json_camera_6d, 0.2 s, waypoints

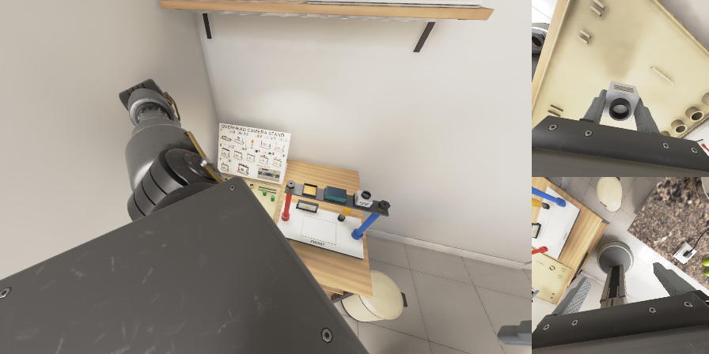R 340 236 187, 0 66 75, 53 63 -56, 110. L -256 138 869, 0 66 75, -11 -75 66, 45. Base. Head 58 49. Camera 832, 0 -66 -75
{"right": {"position": [0.340, 0.236, 0.187], "rotation": [0.846, -0.400, 0.353, 0.534, 0.635, -0.559], "gripper": 0.110}, "left": {"position": [-0.256, 0.138, 0.869], "rotation": [-0.994, 0.082, -0.073, -0.110, -0.748, 0.655], "gripper": 0.045}, "base": [0.000, 0.000, 0.000], "head": [1.008, 0.848]}

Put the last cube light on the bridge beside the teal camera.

{"right": {"position": [0.341, 0.236, 0.187], "rotation": [0.846, -0.400, 0.353, 0.534, 0.636, -0.558], "gripper": 0.110}, "left": {"position": [-0.213, 0.129, 0.829], "rotation": [-0.997, 0.056, -0.050, -0.075, -0.750, 0.657], "gripper": 0.035}, "base": [0.000, 0.000, 0.000], "head": [1.006, 0.849]}
